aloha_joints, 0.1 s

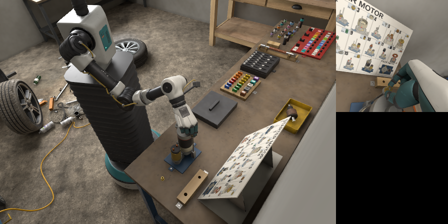R joints 35 5 88 -27 -90 45, 576 -357 203, 13 -6 -99, 58 -80 12, 1, tips 15 35 124, 16 58 125, 7 45 63, -10 43 56, -22 41 51. Torso joints 441. Base. Camera 684 -927 970, -23 64 -73, 97 24 -10
[0.605, 0.093, 1.531, -0.466, -1.568, 0.793, 0.01, 0.015, 0.035, 0.124, 0.016, 0.058, 0.125, 0.007, 0.045, 0.063, -0.010, 0.043, 0.056, -0.022, 0.041, 0.051, 0.441, 0.000, 0.000, 0.000]

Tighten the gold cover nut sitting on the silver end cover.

[0.690, 0.016, 1.329, -0.733, -1.679, 1.267, 0.00, 0.017, 0.048, 0.119, 0.018, 0.047, 0.121, 0.007, 0.045, 0.063, -0.011, 0.043, 0.055, -0.022, 0.041, 0.051, 0.441, 0.000, 0.000, 0.000]
